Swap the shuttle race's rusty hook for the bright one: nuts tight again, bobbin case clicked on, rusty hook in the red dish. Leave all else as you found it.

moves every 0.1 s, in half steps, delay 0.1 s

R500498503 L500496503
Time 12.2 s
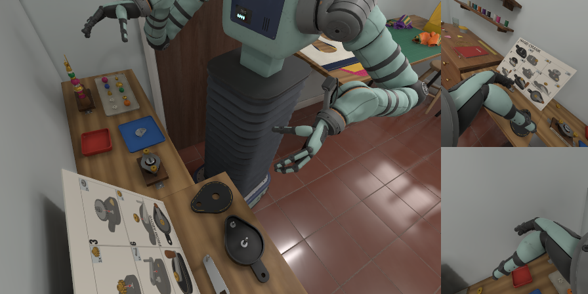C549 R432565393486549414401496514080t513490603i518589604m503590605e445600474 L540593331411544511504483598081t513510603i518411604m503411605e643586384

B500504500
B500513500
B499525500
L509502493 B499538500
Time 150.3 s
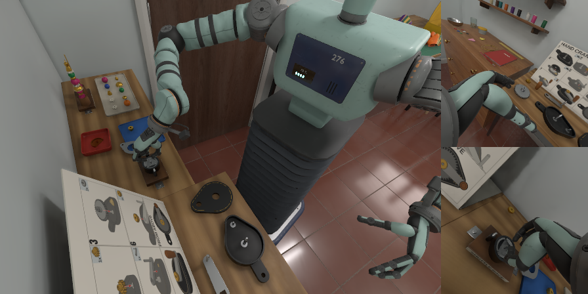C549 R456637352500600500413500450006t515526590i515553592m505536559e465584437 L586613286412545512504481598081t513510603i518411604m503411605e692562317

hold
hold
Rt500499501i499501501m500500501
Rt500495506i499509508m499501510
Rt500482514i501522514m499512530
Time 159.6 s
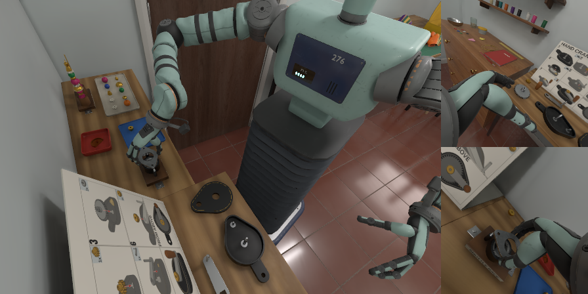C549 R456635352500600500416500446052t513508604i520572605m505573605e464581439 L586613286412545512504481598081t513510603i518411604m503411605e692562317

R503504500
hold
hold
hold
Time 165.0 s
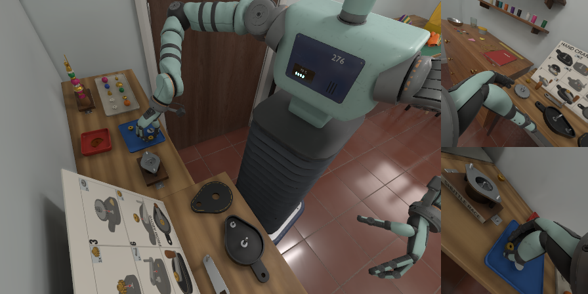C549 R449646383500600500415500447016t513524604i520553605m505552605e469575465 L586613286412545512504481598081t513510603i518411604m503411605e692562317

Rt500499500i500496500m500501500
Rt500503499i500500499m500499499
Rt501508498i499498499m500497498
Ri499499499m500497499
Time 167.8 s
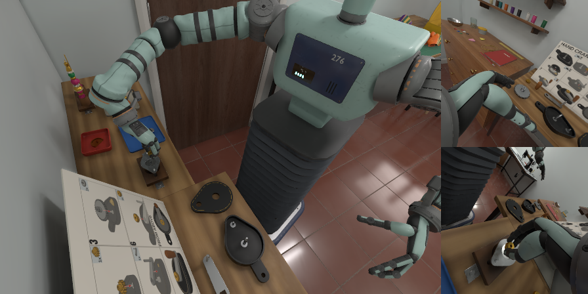C549 R458633352501600500590499455010t513527604i520550605m505550605e465578421 L586613286412545512504481598081t513510603i518411604m503411605e692562317

R511496466501434502500
R508498478501450502500
R506498488501468502500e526508446
R503500498501484502500t500509497i499495498e518512471
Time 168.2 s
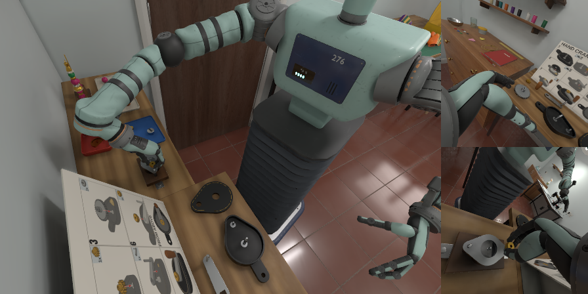C549 R460633344501600500600499497010t513527604i520550605m505550605e469578405 L586613286412545512504481598081t513510603i518411604m503411605e692562317

R500504503t500507498i499496499m500494498
hold
Rt500508498i499497499m500495498
hold
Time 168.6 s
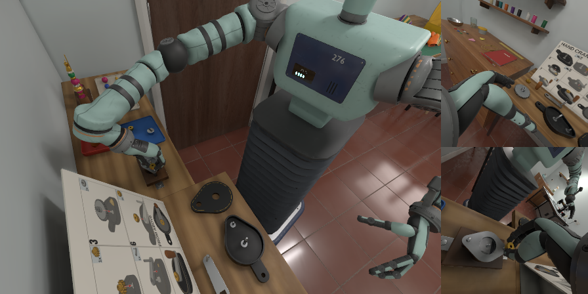C549 R460634344500600501600500504011t513526604i520550605m505550605e472579402 L586613286412545512504481598081t513510603i518411604m503411605e692562317

hold
R505498503
hold
R504500505
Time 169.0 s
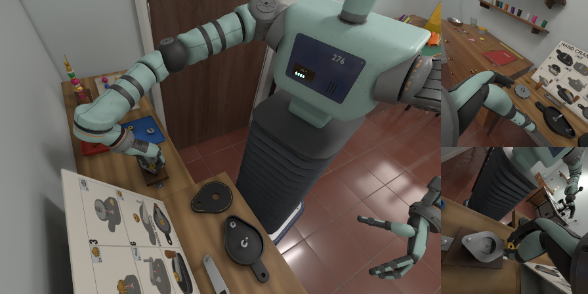C549 R461634344500600501600500504011t513526604i520550605m505550605e472579402 L586613286412545512504481598081t513510603i518411604m503411605e692562317

R502502503
R500504503500498500500
R500504503
R501504502
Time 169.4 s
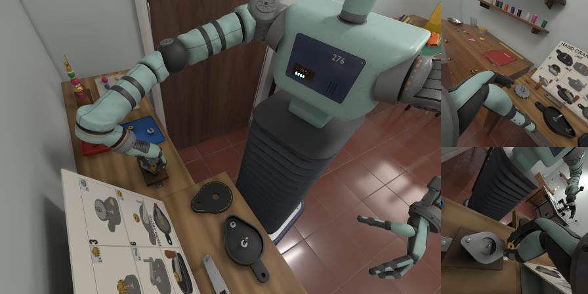C549 R461635344500600501600500504011t513526604i520550605m505550605e472580402 L586613286412545512504481598081t513510603i518411604m503411605e692562317

R502504503
Rt500510497
Rt500512497m500495498
Rt500513496i499496499
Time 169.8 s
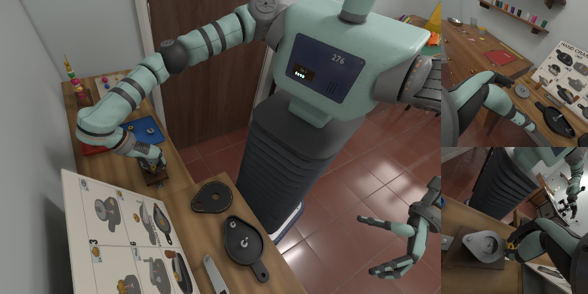C549 R461636344500600501600500505011t513525604i519549605m505549605e472580402 L586613286412545512504481598081t513510603i518411604m503411605e692562317

Rt501514496m500494497
R501498502498508501500
R501500502498546501500
R500500500500586500500
R498500501500606500500
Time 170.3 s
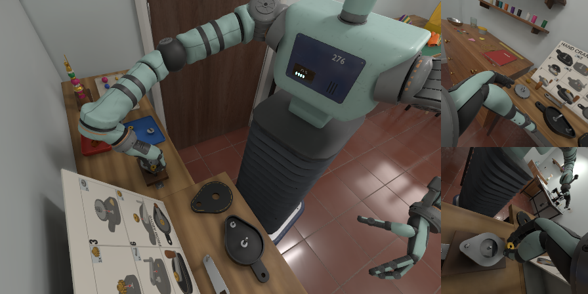C549 R461636344499600501598501480011t513526604i519549605m506549604e470581407 L586613286412545512504481598081t513510603i518411604m503411605e692562317

R500500503497610500500
R498500501497610500500
R498500501499608498500
R500500503500606500500
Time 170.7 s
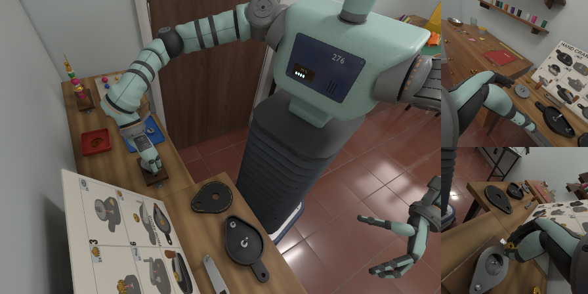C549 R461636343499600501552502415011t513526604i519550605m506550604e465583429 L586613286412545512504481598081t513510603i518411604m503411605e692562317

R500500503500606500500
R500500503497604500500
R502500503497602500500
R501500502498604501500
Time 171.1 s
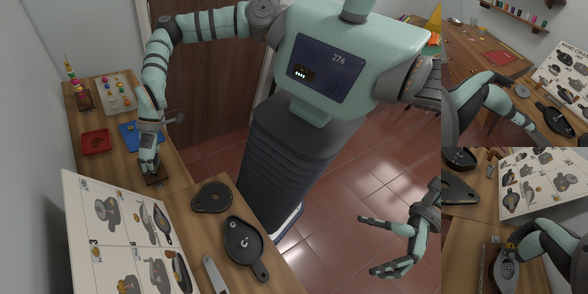C549 R461636344500600502476502403011t513527604i519550605m506550605e464578438 L586613286412545512504481598081t513510603i518411604m503411605e692562317

R500500503498608501500
R500500503498612501500
R500500503501612502500
R500500503501610502500
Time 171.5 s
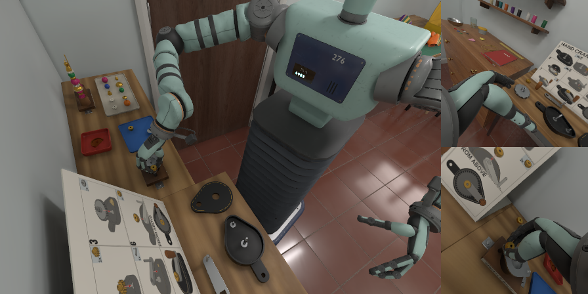C549 R461636343501600500413501451011t513527604i520550605m506550605e465583430 L586613286412545512504481598081t513510603i518411604m503411605e692562317

R500500503501606502500t500510497m499493498
R500498503501574502500t500504499i500498499m500497499
R501498502501530502500t500499500i500501500m500501500
R501500504501474502500
